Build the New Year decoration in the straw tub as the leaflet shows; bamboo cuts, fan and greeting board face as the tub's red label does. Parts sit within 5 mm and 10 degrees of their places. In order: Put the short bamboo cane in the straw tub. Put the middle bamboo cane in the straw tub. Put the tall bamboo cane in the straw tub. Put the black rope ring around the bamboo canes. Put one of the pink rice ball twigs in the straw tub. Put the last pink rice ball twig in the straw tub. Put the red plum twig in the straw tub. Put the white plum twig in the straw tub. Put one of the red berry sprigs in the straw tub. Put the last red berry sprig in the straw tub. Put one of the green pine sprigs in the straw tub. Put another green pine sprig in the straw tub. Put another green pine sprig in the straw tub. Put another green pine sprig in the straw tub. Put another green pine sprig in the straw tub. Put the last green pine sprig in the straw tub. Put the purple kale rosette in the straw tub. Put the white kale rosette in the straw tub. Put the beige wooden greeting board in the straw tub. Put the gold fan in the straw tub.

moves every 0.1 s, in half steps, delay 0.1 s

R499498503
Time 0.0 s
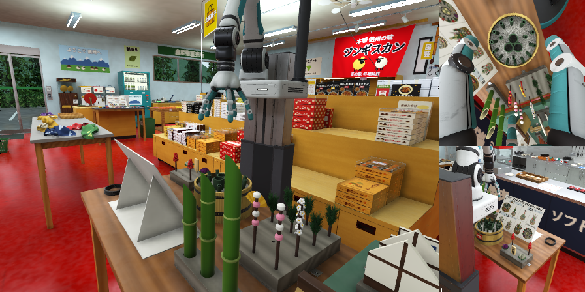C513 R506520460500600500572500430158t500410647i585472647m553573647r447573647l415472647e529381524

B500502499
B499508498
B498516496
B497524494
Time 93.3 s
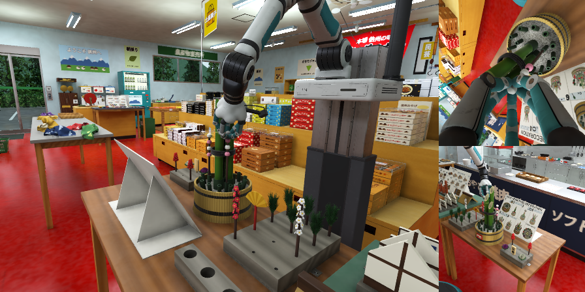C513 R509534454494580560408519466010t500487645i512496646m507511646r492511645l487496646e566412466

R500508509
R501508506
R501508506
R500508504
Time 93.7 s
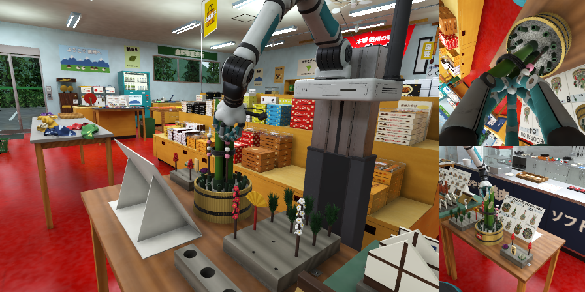C513 R509537455494580560408518466010t500487645i512496646m507511646r492511645l487496647e565413466

R500510504
R502510504500500500500t500518489i473509480m482477479r516478481l529510477
R502506504t500507496i489504493m492491493r507491494l512504493
R500502504t500499500i500500501m500500501r500500501l500500501
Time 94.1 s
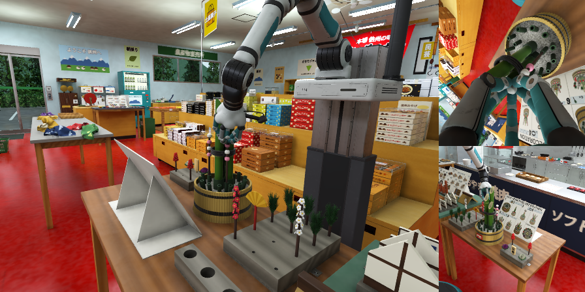C513 R509539455494580560408518466010t500487645i512496646m508511646r492511645l487496647e564415465

R499500503i501500500m500501500r500501500l499500500
Rt500500499r500500499
Rt500500499i500500499m500500499r500500499l500500499
Rt500498499i502499499m501501499r499501499l499500499
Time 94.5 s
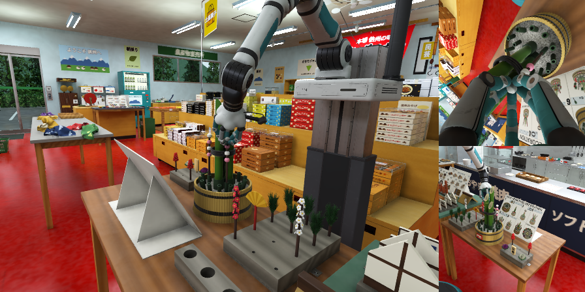C513 R509540455494580560408518466015t500485645i514496647m509512647r491513646l484495648e564415465

Rt500496500i504499499m502503499r498503499l497499499
Ri504499499m502503499r498503499l497499499
Rt500499500i502499500r499502500
Rt500500501i503499501m502502501l497499500
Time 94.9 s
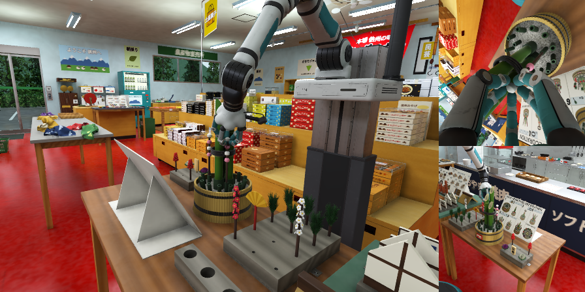C513 R509539455494580560408518466021t500481645i517495645m510515646r489515645l482495646e564415465

Rt500499501r499501501
R502490495t500498501r499501501
R504474485m501501500
R505464472497500499500
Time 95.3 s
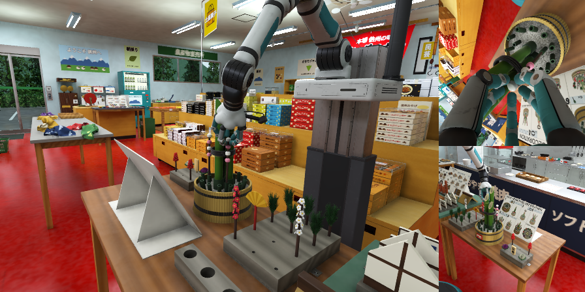C513 R509538454494580560408518466024t500480646i519494646m512516646r488516646l480494646e564415465

R504466461494502501500
R505482447485506500500t500499500
R505500434476508500500i501500500m500501500
R506516425470510501500t500496500i504499500m502503500r498503500l497499500
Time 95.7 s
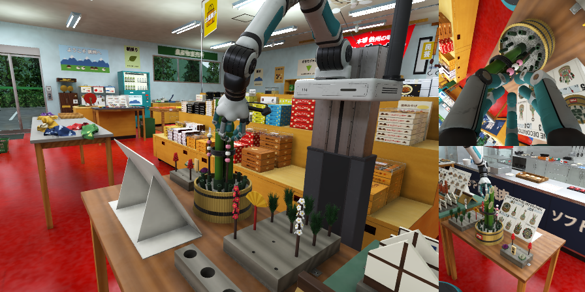C513 R510533443495584553407516467025t500479646i519494646m512517646r488517646l480494646e567413464

R508524424468512501500
R508526424465512500500
R508528424465512500500l499499500
R508530424465512500500
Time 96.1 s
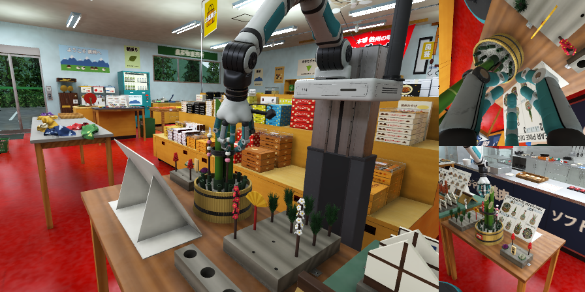C513 R512539425499595532404508473032t500476646i523493646m514519646r486519646l477493646e567414462

R507534422465512500500
R505534428466512502500
R507538438470512501500
R506536456478508501500
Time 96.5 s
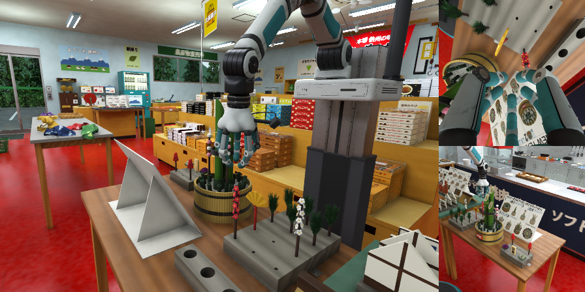C513 R513547407500600509402502480032t500476646i523493646m514520646r486519646l477492646e567418460

R503536477487504501500
R500524491
hold
hold
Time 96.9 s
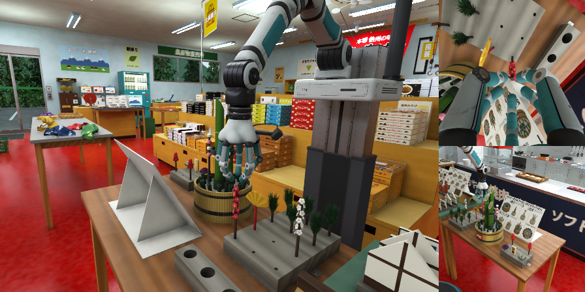C513 R514553402500600501401500483032t500476646i523493646m514520646r486519646l477492646e566423458

R502500504498500501500
R502516504
R500532504
R500540504
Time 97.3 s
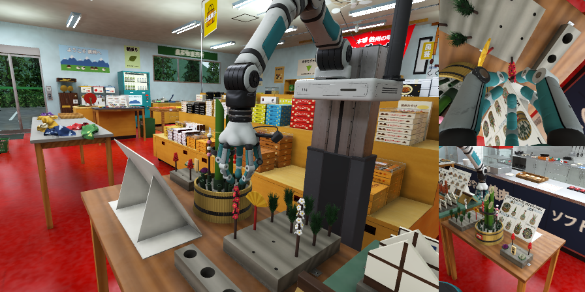C513 R514556402499600500401500483032t500476646i523493646m514520646r486519646l477492646e566424458

R501540502t500501500i499500500m500499500l501500500
R501532502t500504500i495501500m497496500r502497500l505502500
R502522504t500508500i492502500m495494500r504494500l508503500
R502510504t500508500m495494500r505494500l505502500
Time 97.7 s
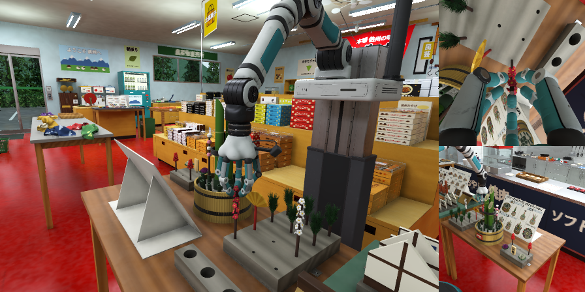C513 R514564402500600501401500483029t500478646i521493647m513518646r487518646l479493647e564430456

Rt500506497i491503495m494492496r505492496l509503495
Rt500500501i499501500m500499500r500500501l501500500
Rt500499501i498501501r499501501l503501501
R499498503t500506498i492503496m495493496r505493496l508503496
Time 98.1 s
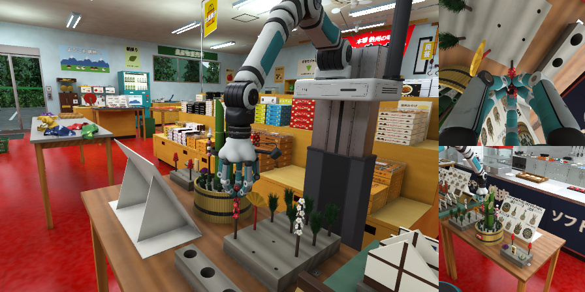C513 R514565402499600500401500483017t500483646i515495646m510513646r490514646l484495646e564431455

Rt500516490i478507485m486481485r514481485l522507485
Rt500521486i472509477m482475478r518475478l528509477
R502494504t500517488i475508481m484478481r515479482l525508481
R502476504t500516489i476508482m485479482l524507482
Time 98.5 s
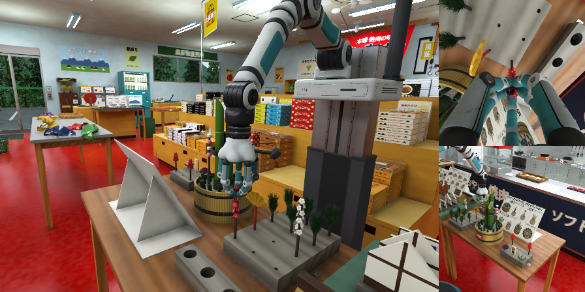C513 R514565402499600500401500483012t500486645i513496645m509511645r492512645l487496645e564431455

R501456502
R501444502m484479482
R500438504t500517489i475509481m484479481r515479482l525507481
R495436513502500499500
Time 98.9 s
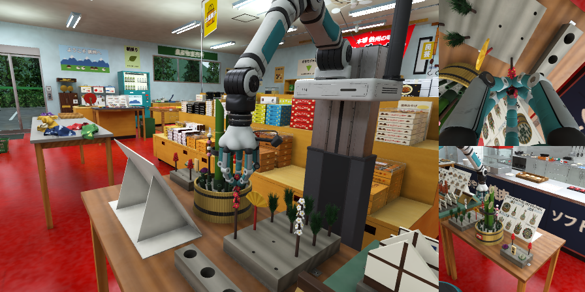C513 R514556402499600500401499483012t500486644i513495645m509511645r492512645l487496645e565425457

R490436526505500498500
R482436548510502498500
R473436567514502496500
R466438576516502497500
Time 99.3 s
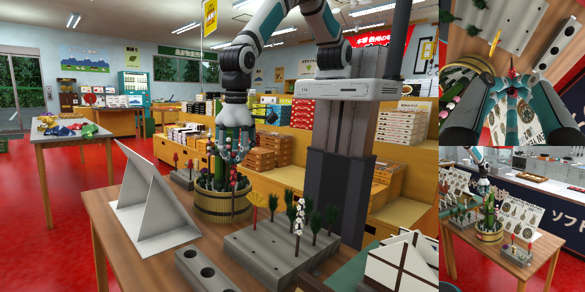C513 R511542409500600505401501484012t500486644i513496645m509511645r492512645l487496645e567416462

R465440579518502496500
R470448579518504496500
R472458578517504499500
R478480567514502498500
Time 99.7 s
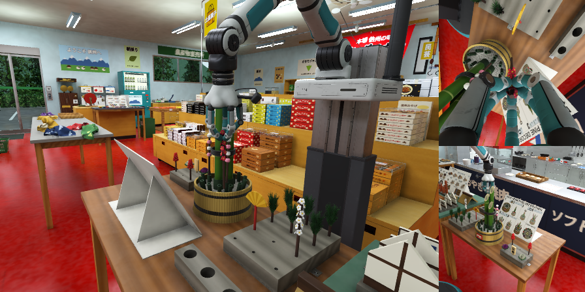C513 R503530426503598517401505486012t500486644i513496645m509511645r492512645l487496645e565410469

R485502555510500498500
R491520535506500499500
R497526519
R503518507
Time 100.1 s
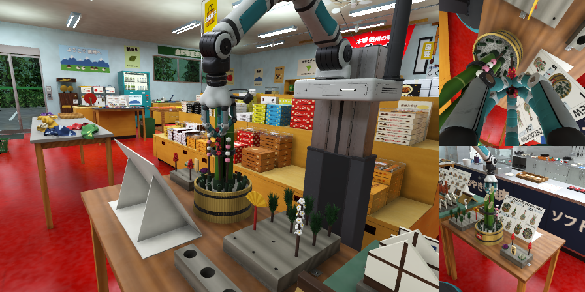C513 R500531436504597524401507487012t500486644i513496645m509511645r492512645l487496645e563409472

hold
R501498502
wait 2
R499498503
R497500503
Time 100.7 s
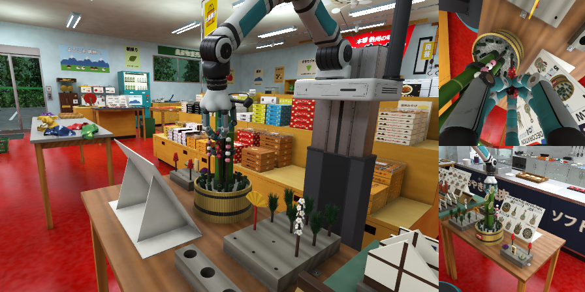C513 R500533437504597524401507487012t500486644i513496645m509511645r492512645l487496645e562410472

R497502503
R498504505m483478480r515478481
R500506504
R502510505
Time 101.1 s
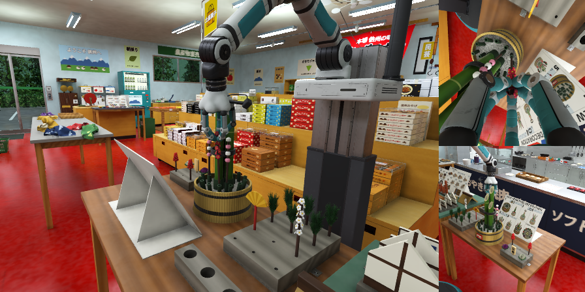C513 R500534437504597524401507487012t500486644i513496645m509511645r492512645l487496645e562411472

R502510505
R501508506
R501508506
R501508506
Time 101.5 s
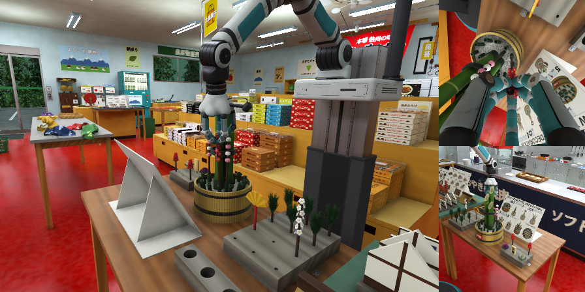C513 R500537437504597524401507487012t500486644i513496645m508511645r492511645l487496645e561412471

R502508505
R502508505
R502508504
R502508504
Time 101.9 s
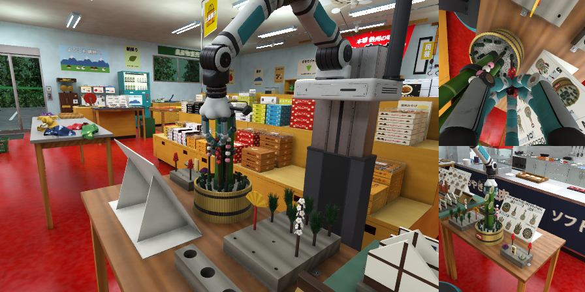C513 R500539438504597524401507487012t500486644i513496645m508511645r492511645l487496645e561413471

R502508505
R502510505
R501510506
R501508506
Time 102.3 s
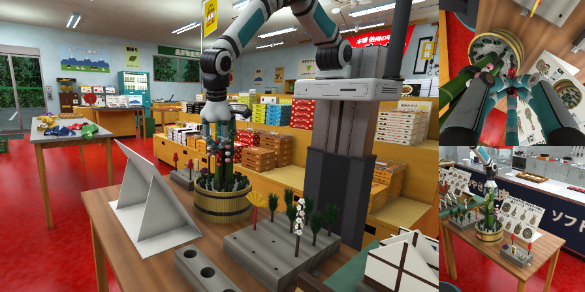C513 R500541438504597524401507487012t500486644i513496645m508511645r492511644l487496645e560414471

R501508506
R502508505
R502508505
R500508504t500513492i481508487m487483486r512483487l519505487
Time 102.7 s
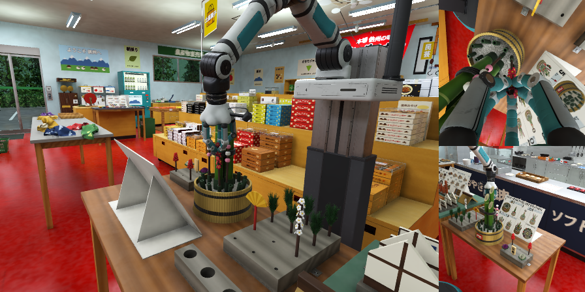C513 R501543439504597524401507487012t500486644i513496645m508511645r492511644l487496645e559415471

R500506504t500504498i493503496m495494496r504494496l507502496
Rt500499500i501500500m500501500r500501500l499500500
hold
R502498504m500501500r500501500
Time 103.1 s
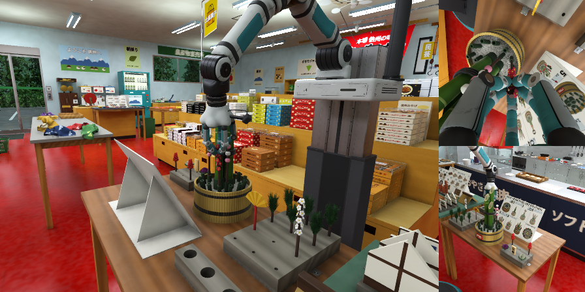C513 R500545439504597524401507487015t500485645i514495646m509513645r491513645l485495646e559416471

Rt500500499i500500499m500500499r500500499l500500499
Rt500497499i502499499m501502499r498502499l498499499
Rt500496499i504499499m502503499r498503499l496498499
Rt500496500i504499500m503503500r498503500
Rt500497501i504499501r498502501l496499501
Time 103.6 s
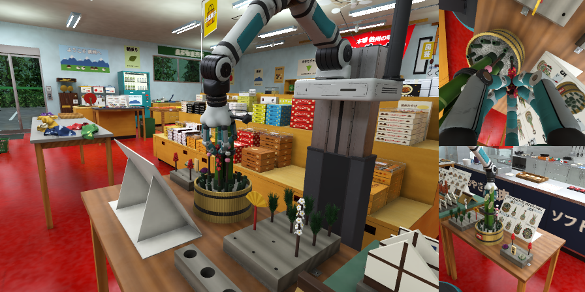C513 R501545439504597524401507487020t500482644i516494644m510514644r489515644l483495645e559416471

Rt500497502i503499502m502502502r498502502l497499502
Ri503499502m501502502r498502502
R501492502t500498501m501502501l498499501
R501476497
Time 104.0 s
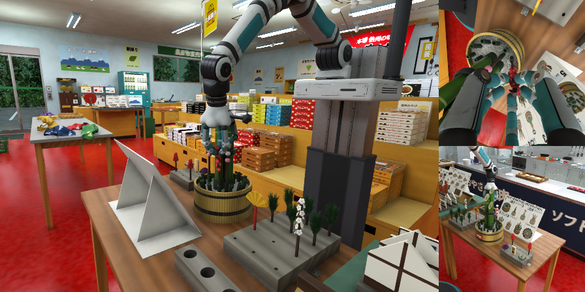C513 R501545439504597524401507487027t500478646i521493646m513517646r487517646l479493646e559416471

R500458491r499501500
R501448487i501500500
R509452481t500499500
R526466464496502502500
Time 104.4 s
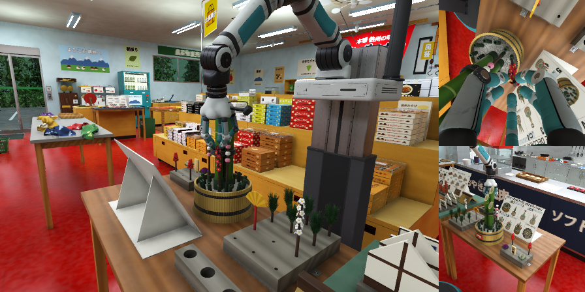C513 R501537437504597524401507487029t500477646i522493647m514518646r486518646l478493646e561412471

R543482450494504501500
R557496437492504501500
R567510430492504501500t500499500i501499500m501502500r500501500l499500500
R573516428492506501500
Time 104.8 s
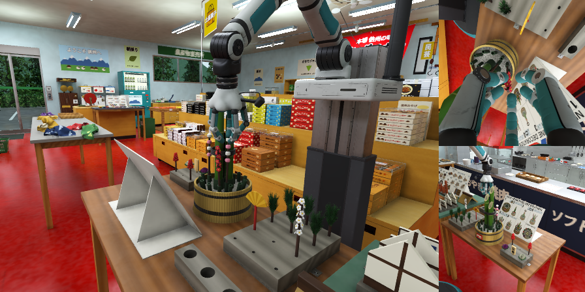C513 R509533426503598520401505489030t500477646i522493647m514518646r486519646l478493646e567409468

R574518430490506502500
R572520430488504503500
R572520430489504500500
R573520432489506500500
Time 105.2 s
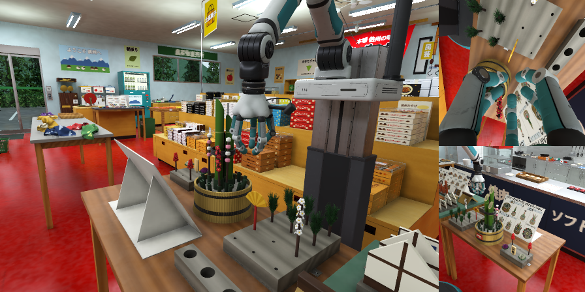C513 R525537410502599514400503493033t500476646i523492647m515520646r486520646l477493646e574409461

R573522432488506503500
R573526432488504503500
R568528437489504500500
R559534447489504500500
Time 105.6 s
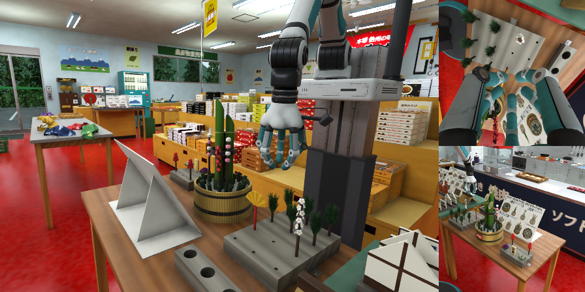C513 R541543394500600506400501497033t500476646i523492647m515520646r486520646l477493646e581411454

R547538459492504501500
R527536477
R512530492
R503516501497500499500
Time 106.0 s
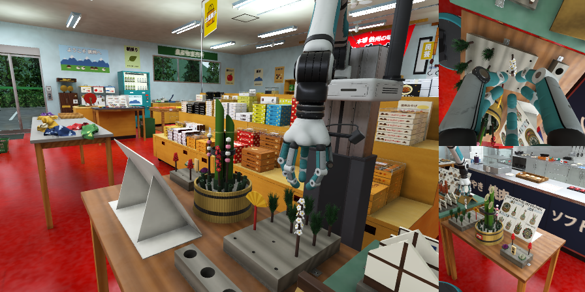C513 R551551384500600501400500499033t500476646i523492647m515520646r486520646l477493646e585417448

hold
hold
hold
R501514502
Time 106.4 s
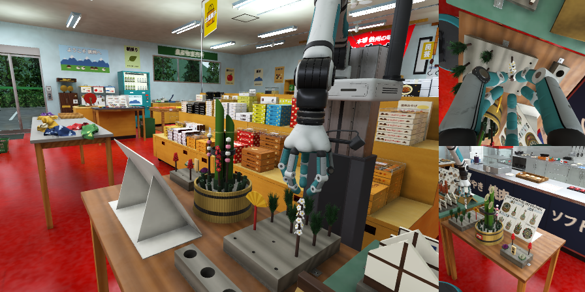C513 R552554383500600500400500499033t500476646i523492647m515520646r486520646l477493646e585418447

R501530502
R501540502
R501538502i498501500r501499500l501500500
R502532504t500504500i495502500m498497500r503496500l504501500
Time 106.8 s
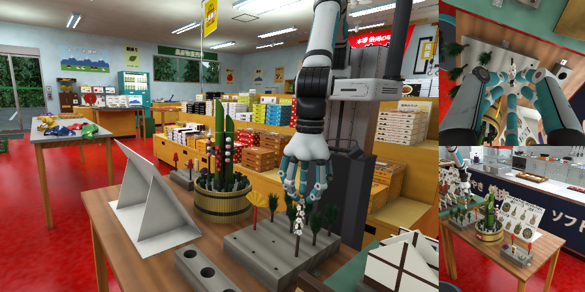C513 R552559383500600501400500499033t500476646i523492647m515520646r486520646l477493646e584422446

R502522504t500508500i492503500m496494500r505493500l508502500
R500510504t500510500i495502500m494491500r503496500l509503500
R499500503t500504500i495502500m498497500r503496500l505502500
Rt500504500i496501500m497496500r502496500l504502500
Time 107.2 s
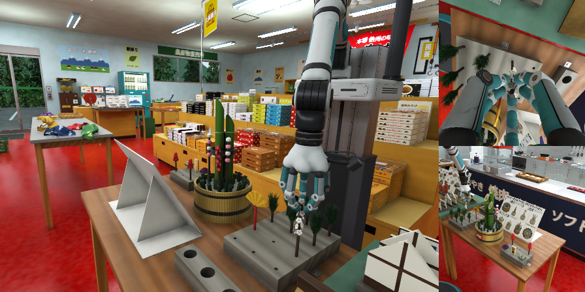C513 R552565383500600501400500499021t500482646i517494647m512516646r489515647l483494647e583426444

Rt500502499i495502498m497497498r503496498l504502498
Rt500509495i486504491m492489492r508489492l514504492
Rt500514491i479507485m487483486r513483485l521507485
Rt500513492i481506487m489485488r511485487l519506487
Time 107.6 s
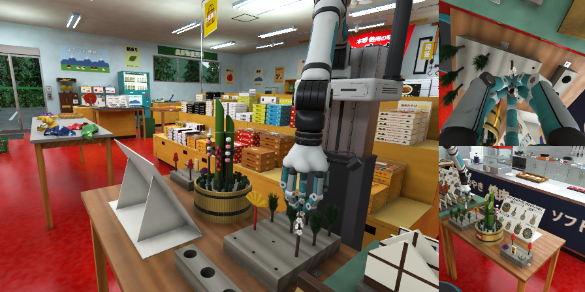C513 R552565383500600500400500499014t500485646i514495646m509513646r491512646l486496646e583426444

R501494502i482506488r511485489
R501476502t500513492i481506487m488484488r512484488l519506487
R502454504i480507486m488483487r512483487l520507486
R502440504
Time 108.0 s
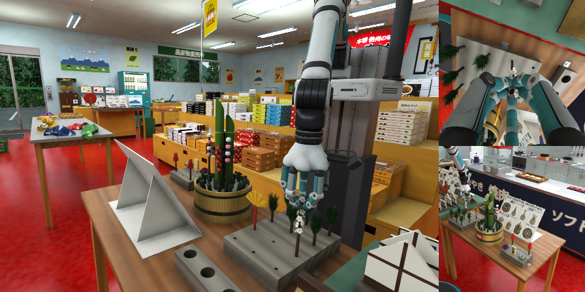C513 R552563383500600500400500499013t500486645i513495646m509512645r491512645l487496645e583425445

R500436504
R491434509
R477434517
R453442532501504497500
